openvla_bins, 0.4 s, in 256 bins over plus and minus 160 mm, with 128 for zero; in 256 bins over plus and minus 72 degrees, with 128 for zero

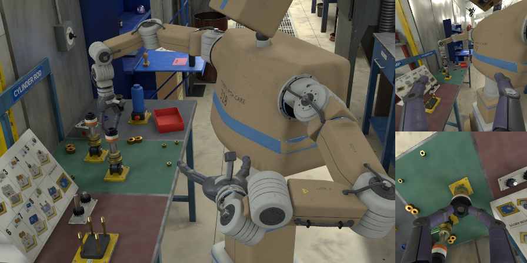R -339 -12 1784, 4 89 46, -54 41 -73, 24, tips 0 -21 146, 0 20 146. L 37 70 1013, -18 -38 91, 98 -6 17, 126, tips 0 75 146, 0 -74 147. Base. Camera 1013, -3 -89 -46

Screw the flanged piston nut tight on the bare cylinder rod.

128 128 128 131 200 165 19 128 126 129 128 131 130 128 128 128 128 128 128 255 128 128 128 128 128 128 128 128 128
